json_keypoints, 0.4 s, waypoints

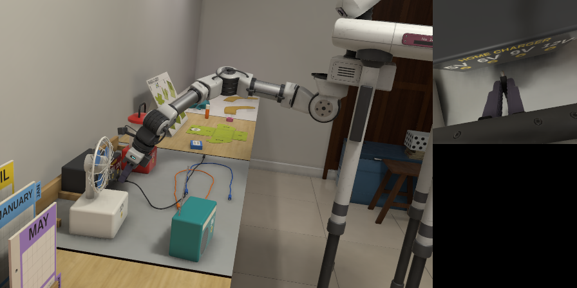R 793 403 835, 42 11 -90, 25 -97 0, 10. Base. Camera 81 1518 1367, 33 -90 -28, -92 -37 11
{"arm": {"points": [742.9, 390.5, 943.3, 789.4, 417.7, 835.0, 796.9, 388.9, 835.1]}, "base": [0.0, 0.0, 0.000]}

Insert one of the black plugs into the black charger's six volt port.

{"arm": {"points": [753.0, 406.6, 937.5, 800.9, 429.2, 829.4, 805.9, 409.7, 829.4]}}
